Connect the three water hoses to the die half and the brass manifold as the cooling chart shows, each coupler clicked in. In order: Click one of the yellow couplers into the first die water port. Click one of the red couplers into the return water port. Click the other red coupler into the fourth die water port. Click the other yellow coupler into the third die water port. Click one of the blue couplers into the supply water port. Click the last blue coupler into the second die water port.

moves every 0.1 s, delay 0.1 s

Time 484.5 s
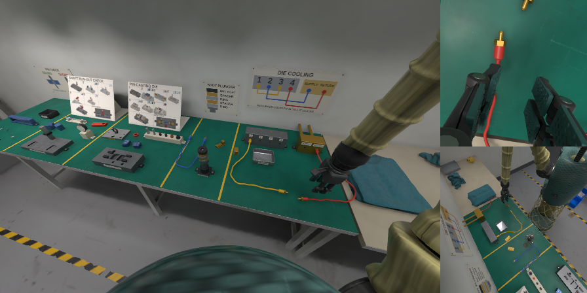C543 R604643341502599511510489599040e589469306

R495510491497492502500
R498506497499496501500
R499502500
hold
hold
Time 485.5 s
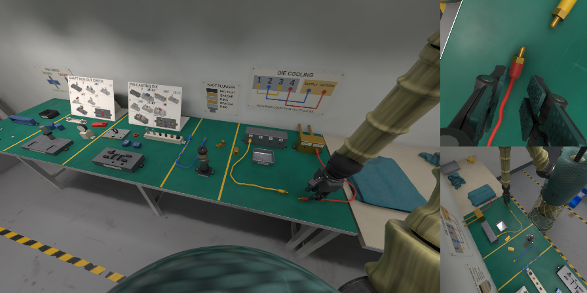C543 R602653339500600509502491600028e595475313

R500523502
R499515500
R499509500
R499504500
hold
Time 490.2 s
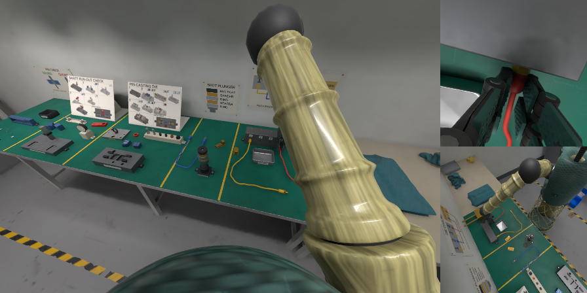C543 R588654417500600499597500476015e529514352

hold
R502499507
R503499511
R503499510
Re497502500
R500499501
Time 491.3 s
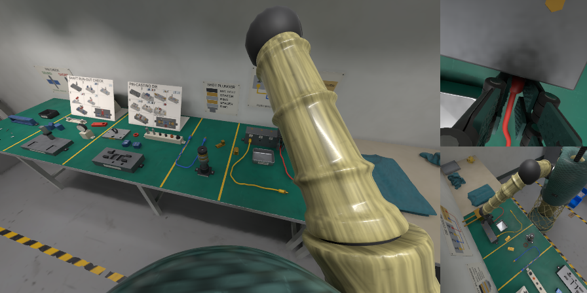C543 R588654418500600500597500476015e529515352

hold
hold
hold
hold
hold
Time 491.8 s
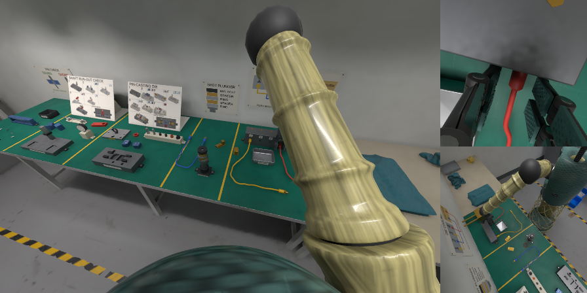C543 R588654417500600500597500476040e529514352

R500495499
R499489498
R497480492503503499500
R495474485506507499500
R492473475512514499500e491462472
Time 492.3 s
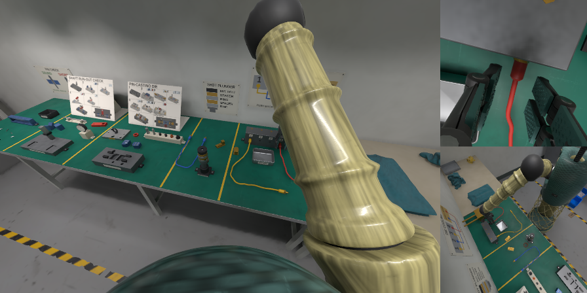C543 R587648415501600503596500473040e527510349

R490478466516522500500e495456466
R489485459515527502500e504455465
R488490457512528504500e513459468
R488495456508530506500e513467472
R488497456505531508500e508476477
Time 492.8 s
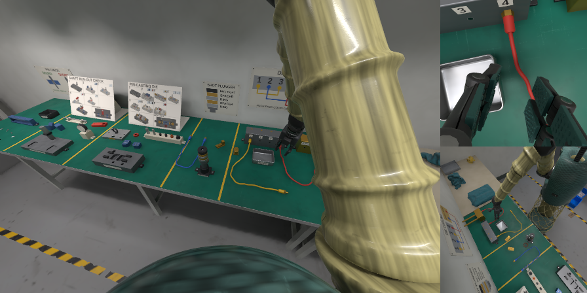C543 R582639396505596527575514435040e528488332

R487499456502531509500
R486501456500530509500
R486503456499530509500
R487504455497530509500e492493488
R487505455494530509500e484497491
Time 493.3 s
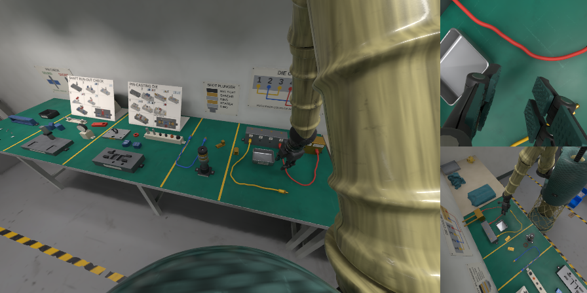C543 R575639372505596526524524406040e530477321

R486506456492528508500e488498494
R488508461491524506500e490501498
R492510469491519504500e491505503
R495512481493513502500e500506507
R497511491496508501500e509504508
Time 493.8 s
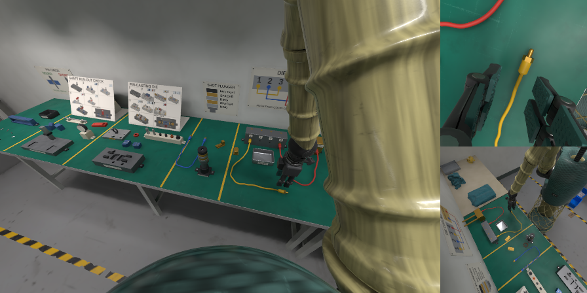C543 R569644351503599510477510403040e526477319

R499507497e507503505
Re502502502
R499500500500500500500
hold
hold
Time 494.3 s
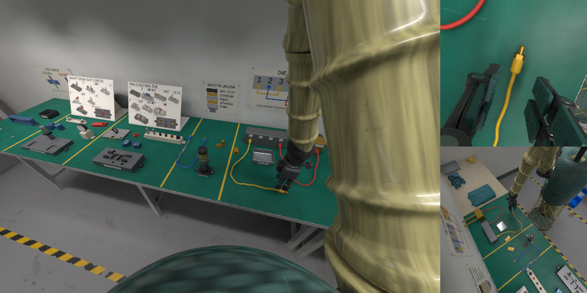C543 R569646350503600509473509404040e528477320

hold
hold
R500505500500500500488
R500513501
R501524502e538509521
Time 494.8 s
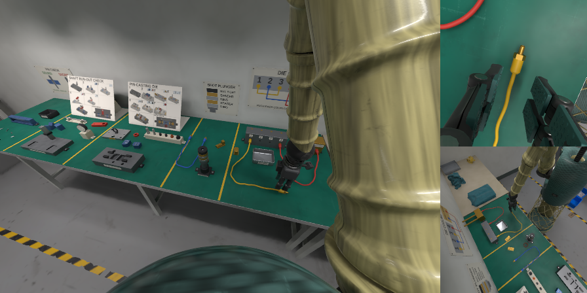C543 R569648350503600508473509404028e533478323

R501531503500499500500e532518527
R501530502e508524527
R500523502
R499514501
R500509500
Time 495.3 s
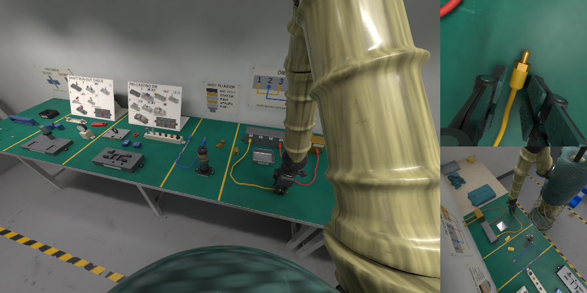C543 R569661351502600508474509404028e538487334

R501505500
hold
hold
R500501500500500500472
hold
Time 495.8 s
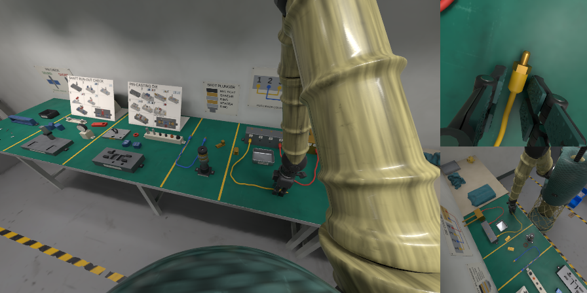C543 R569663351502600509474509404028e534491336

hold
hold
R500500501
hold
hold
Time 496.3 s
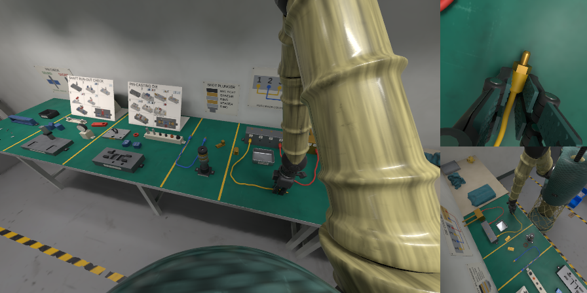C543 R569663352502600509474509404015e535490336

hold
R500495501
R500489503501499500500
R501481509504492499500
R500477517508485497500e464493485
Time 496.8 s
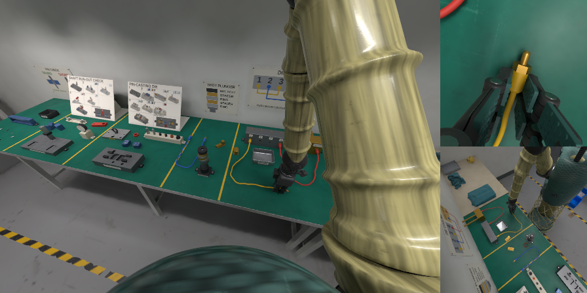C543 R569660353502599510476510403015e536488334

R499479524512481495500e450503489
R501483530515478494500e448512494
R502488535514475492500e463513497
R503490539511472490500e480509500
R503492541507470488500e501503503
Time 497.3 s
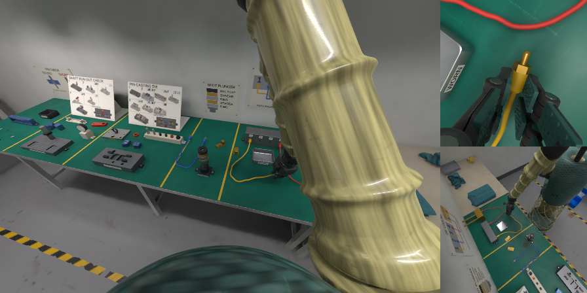C543 R570651368504594533518532407015e517489329

R502494541503469488500e518497505
R502497542500469488500e519499507
R503498542499470488500e505507509
R502499535497474490500e504508508
R501500525495481493500e517500506
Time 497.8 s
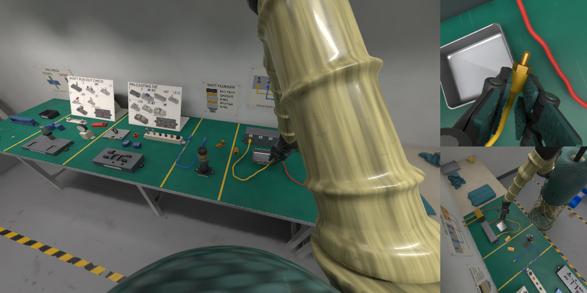C543 R571649390504592538571524434015e522490332

R502500518494486495500e535493504
R502500518494488496500e533495504
R502500521493487497500e500509508
R501502523489485498500e463529515
R500503524485483497500
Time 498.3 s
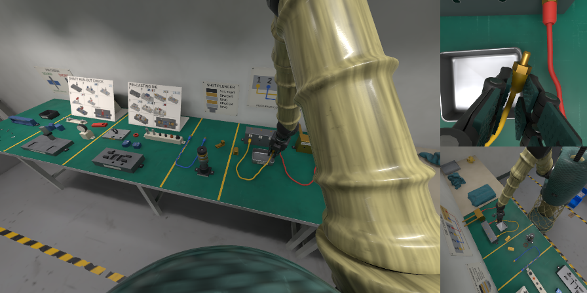C543 R572649401502596527588511454015e530491336

R502505523484484498500e471538520
R504507521483486500500e499529521
R505508518487490501500e515519518
R504508514494495500500e517511512
R501505509e512504506
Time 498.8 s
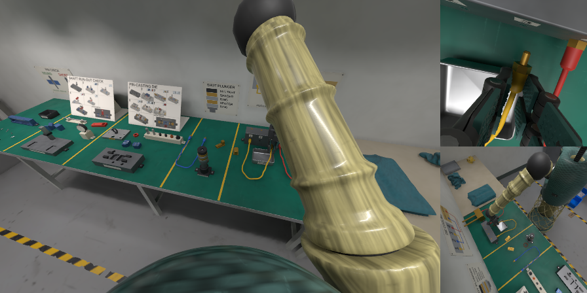C543 R574653412500600500597500475015e521508346

hold
hold
R500500500
hold
hold
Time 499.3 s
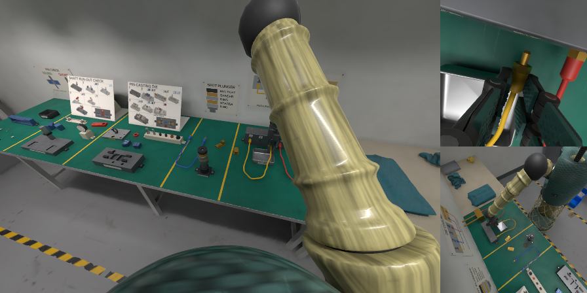C543 R574654414500600500597500476015e524509347

R498500502
R497500504
R497500507
R497500509
R499500510
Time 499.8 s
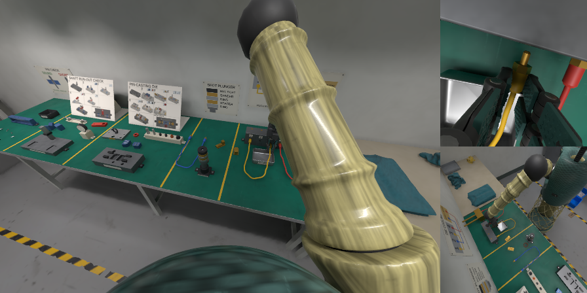C543 R573654416500600500597500476015e523510348

R501500509
R502500507
R502499507
hold
hold
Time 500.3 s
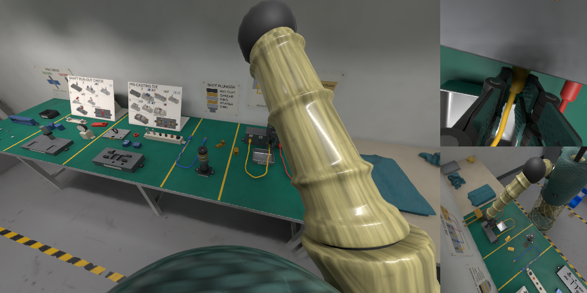C543 R573654420500600499597500476015e524512350

R501499502501500500500
hold
R501499503
R502499507
R503499510
R503500510
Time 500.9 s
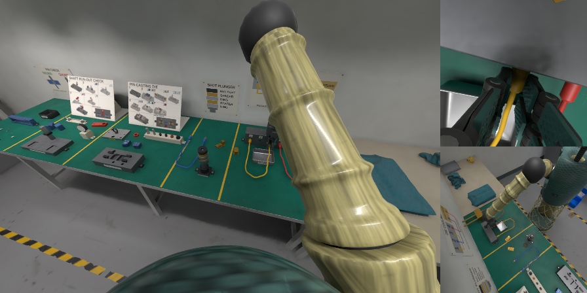C543 R574654421499600499597500476015e525513351

R502500506
R500500501
R499500497
R499499496
hold
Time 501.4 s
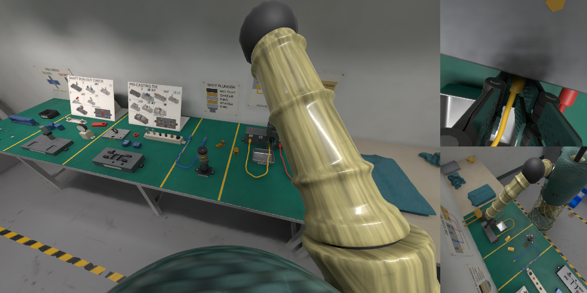C543 R574654421500600500597500476015e525512350

hold
R499499497499500500525
hold
R499499497500500500500
hold
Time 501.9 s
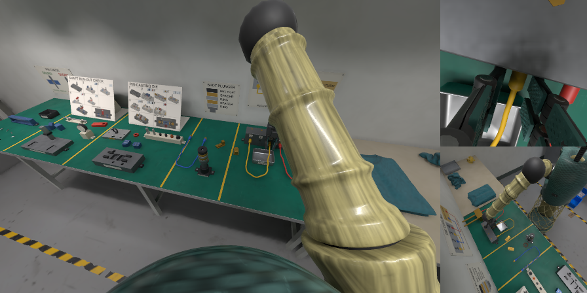C543 R574654421500600500597500476039e525512350

hold
hold
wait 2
R499494500e495499498
R496487501501500500500
R488477502505500500500
